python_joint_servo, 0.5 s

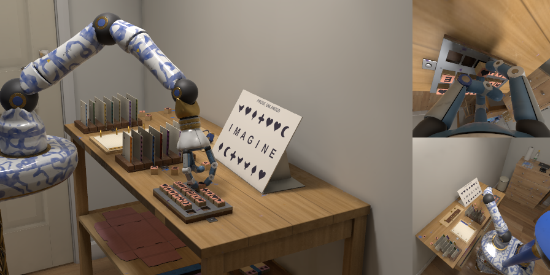R joints 17 50 -42 88 27 39 27, 435 -449 44, 0 -33 -94, 0 -94 33, 28, tips 0 28 103, 17 8 146, -17 8 146. Torso joints 533. Base. Camera -286 -1830 679, 45 84 -31, 88 -47 0
arm.servo_j([0.290, 0.864, -0.741, 1.537, 0.471, 0.688, 0.474])
arm.gripper.move(0.028)
arm.move_thumb(0.000, 0.028, 0.103)
arm.move_index(0.017, 0.008, 0.146)
arm.move_middle(-0.017, 0.008, 0.146)
torso.move(0.533)
base.move(0.000, 0.000, 0.000)

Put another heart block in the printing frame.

arm.servo_j([0.295, 0.873, -0.733, 1.536, 0.476, 0.682, 0.472])
arm.gripper.move(0.013)
arm.move_thumb(0.000, 0.028, 0.102)
arm.move_index(0.011, 0.006, 0.144)
arm.move_middle(-0.010, 0.007, 0.143)
